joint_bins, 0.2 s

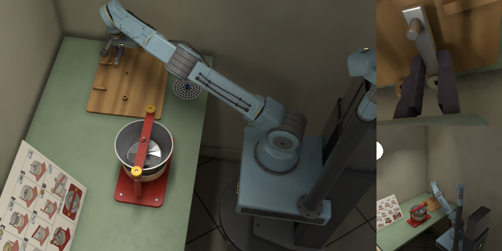R joints 11 65 -43 42 8 99 23, 696 -286 52, 0 0 -100, 100 -4 0, 15. Torso joints 401. Base. Camera 324 932 1473, 4 -55 -84, -99 -13 4

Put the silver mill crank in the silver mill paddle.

122 120 127 139 126 127 128 0 128 128 128 128
